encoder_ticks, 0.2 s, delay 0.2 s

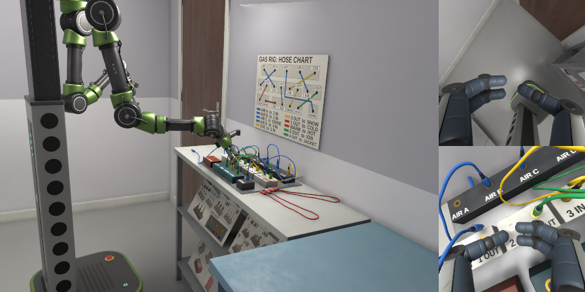R joints 22 6 83 51 -55 69, 625 -368 895, 55 -22 -80, -51 -85 -12, 9, tips 0 -13 127, 12 13 129, -12 14 129. L joints 26 -14 140 27 -110 100, 359 341 1057, 10 33 -94, 48 -84 -24, 16, tips 0 17 130, 12 -16 131, -12 -16 130. Torso joints 743. Base. Camera -299 -1572 1334, 54 80 -24, 83 -55 3
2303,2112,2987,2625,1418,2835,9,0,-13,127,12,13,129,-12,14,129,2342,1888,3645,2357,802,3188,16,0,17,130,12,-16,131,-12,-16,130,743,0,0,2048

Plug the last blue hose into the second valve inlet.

2331,2058,3082,2620,1372,2849,11,0,-15,130,12,14,131,-12,14,131,2343,1887,3647,2358,802,3188,16,0,18,130,12,-16,131,-12,-15,131,743,0,0,2048
